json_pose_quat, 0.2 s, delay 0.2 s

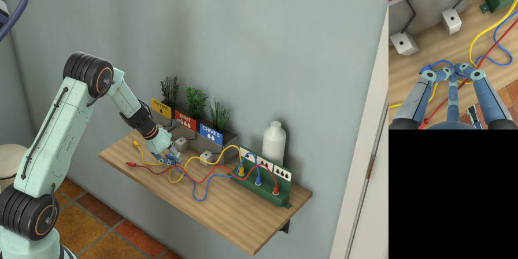R 517 247 50, 48 -14 -87, -56 -81 -18, 0, tips 0 -5 147, 10 4 149, -7 4 148. Base. Camera -115 -1028 1290, 38 69 -62, 87 -49 0
{"arm": {"position": [0.517, 0.247, 0.050], "rotation": [0.010, -0.916, 0.307, -0.257], "gripper": 0.000, "thumb": [0.000, -0.005, 0.147], "index": [0.010, 0.004, 0.149], "middle": [-0.007, 0.004, 0.148]}, "base": [0.000, 0.000, 0.000]}

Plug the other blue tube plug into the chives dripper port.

{"arm": {"position": [0.510, 0.252, 0.050], "rotation": [0.022, -0.942, 0.189, -0.278], "thumb": [0.000, 0.005, 0.141], "index": [-0.009, -0.005, 0.138], "middle": [0.008, -0.005, 0.139]}, "base": [0.000, 0.000, -0.001]}
